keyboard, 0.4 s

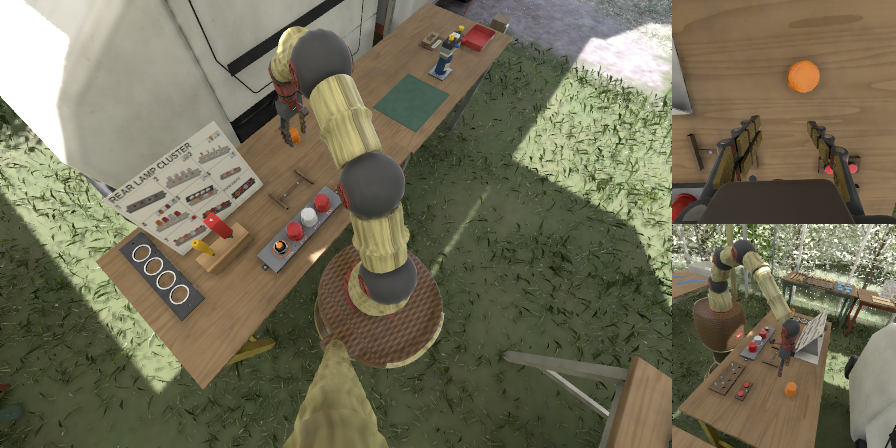R -167 782 736, 0 100 -1, 64 1 77, 75. Base. Camera 897, 0 92 39, 100 0 0

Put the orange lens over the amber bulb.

> a27 f11 w68
